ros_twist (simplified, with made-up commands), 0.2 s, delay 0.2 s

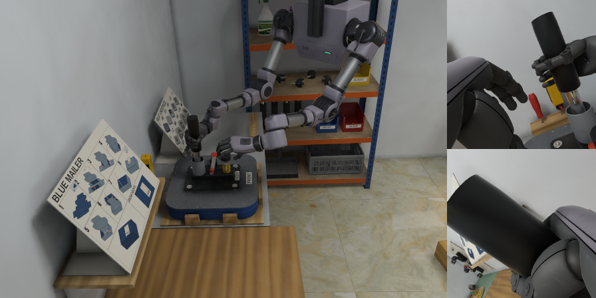R 729 -124 310, 50 86 1, 86 -50 0, 0, tips 15 40 120, 21 52 121, 5 46 121, -11 49 119, -39 99 105. L 669 6 275, 23 -57 -78, -63 52 -57, 60, tips 15 -9 125, 24 -85 126, 5 -85 125, -14 -85 122, -36 -85 110. Base. Camera 1555 1049 1143, -54 -66 -52, -74 67 -7

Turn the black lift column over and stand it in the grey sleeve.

right_twist: {linear: {x: -0.005, y: -0.005, z: -0.033}, angular: {x: 0.00, y: 0.00, z: 0.00}}
right_gripper: {position: 0.000}
right_thumb: {thumb_x: 0.000, thumb_y: 0.000, thumb_z: 0.000}
right_index: {index_x: 0.000, index_y: 0.000, index_z: 0.000}
right_middle: {middle_x: 0.000, middle_y: 0.000, middle_z: 0.000}
right_ring: {ring_x: 0.000, ring_y: 0.000, ring_z: 0.000}
right_little: {little_x: 0.001, little_y: -0.010, little_z: 0.003}
left_twist: {linear: {x: 0.000, y: 0.000, z: 0.000}, angular: {x: 0.00, y: 0.00, z: 0.00}}
left_gripper: {position: 0.060}
left_thumb: {thumb_x: 0.000, thumb_y: 0.000, thumb_z: 0.000}
left_index: {index_x: 0.000, index_y: 0.000, index_z: 0.000}
left_middle: {middle_x: 0.000, middle_y: 0.000, middle_z: 0.000}
left_ring: {ring_x: 0.000, ring_y: 0.000, ring_z: 0.000}
left_little: {little_x: 0.000, little_y: 0.000, little_z: 0.000}
cmd_vel: {linear: {x: 0.000, y: 0.000}, angular: {z: 0.00}}
